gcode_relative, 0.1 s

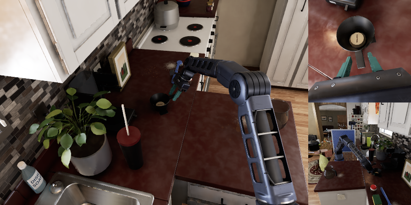R 854 448 60, -34 46 -82, 81 59 0, 48. Camera -151 181 967, 69 27 -67, 28 -95 -9

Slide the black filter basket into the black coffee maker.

G91 G1 X-0.7 Y0.3 Z-2.6
